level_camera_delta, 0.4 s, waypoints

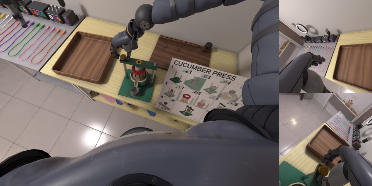R -83 443 392, 1 100 0, -97 0 23, 34, tips 15 22 125, 24 71 126, 7 71 126, -10 40 66, -21 39 59. L -368 225 375, 0 100 1, 46 1 -89, 96, tips 15 12 123, 21 -106 124, 4 -106 125, -13 -107 122, -28 -104 102. Base. Head -12 66. Camera 655, 0 91 41, 100 0 0

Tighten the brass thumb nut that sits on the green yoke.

R502501500500438500501t499500500i500501500m500500500r500500500l500500500 L502500500500500500500 B500500500
